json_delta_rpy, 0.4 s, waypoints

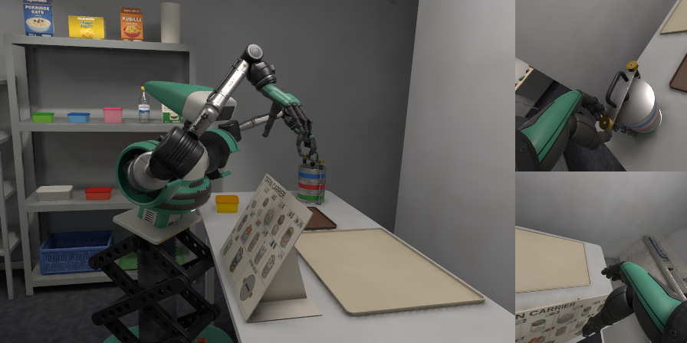R 496 -135 1169, 0 0 -100, 100 0 0, 96, tips 15 -12 123, 21 106 124, 4 106 125, -13 107 122, -28 104 102. L 287 771 963, -1 0 -100, -98 -18 1, 24, tips 17 -26 125, 24 -66 126, 6 -66 125, -10 -40 63, -21 -39 57. Base. Camera 865 -1207 1312, -38 90 -21, 92 39 3

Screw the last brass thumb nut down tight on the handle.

{"right": {"position": {"x": -1.5, "y": -1.1, "z": 0.6}, "rotation": {"roll": 0.0, "pitch": -0.1, "yaw": 0.0}}, "left": {"position": {"x": 0.3, "y": -2.5, "z": 1.0}, "rotation": {"roll": -0.1, "pitch": -0.4, "yaw": 47.6}, "grip": 0.27, "thumb": {"thumb_x": -0.2, "thumb_y": -0.3, "thumb_z": 0.0}, "index": {"index_x": 0.0, "index_y": -2.3, "index_z": 0.1}, "middle": {"middle_x": -0.2, "middle_y": -1.2, "middle_z": 0.0}, "ring": {"ring_x": -0.1, "ring_y": 0.0, "ring_z": -0.5}, "little": {"little_x": 0.3, "little_y": 0.1, "little_z": -0.5}}, "base": {"forward": -0.1, "left": 0.0, "turn_left": 0.0}}
